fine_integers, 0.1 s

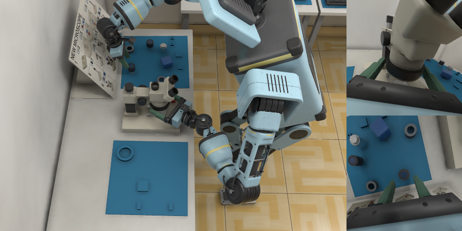R 581 -188 84, -31 0 -95, 1 100 0, 49. L 424 56 108, 84 -54 -6, -54 -84 -2, 99. Base. Camera 370 1084 1585, 0 -55 -84, -100 -1 1
58109,-18833,8367,-103,-28296,-47,4903,42427,5593,10808,19578,-5911,18607,9875,0,0,0

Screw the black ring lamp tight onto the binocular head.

58092,-18871,8361,-102,-28297,-51,4903,42550,5692,10920,17673,-8431,16740,9875,-8,8,0
